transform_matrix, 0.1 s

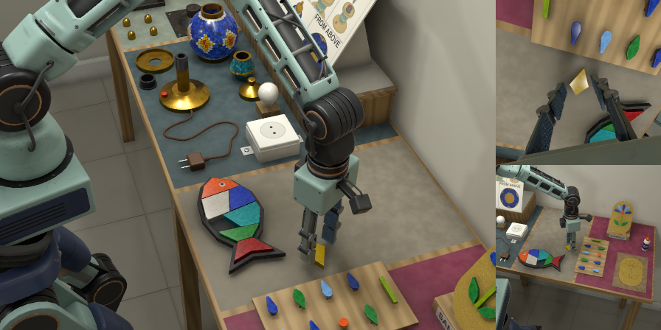R 406 -326 38, 0 0 -100, -95 -31 0, 50. Camera -96 -925 959, 37 62 -69, 86 -52 0
matrix: 0.314 -0.949 0.000 0.406 -0.949 -0.314 0.001 -0.326 -0.001 0.000 -1.000 0.038; gripper: 0.050

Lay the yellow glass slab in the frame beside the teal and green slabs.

matrix: 0.315 -0.949 -0.003 0.406 -0.949 -0.314 -0.001 -0.326 0.000 0.003 -1.000 0.031
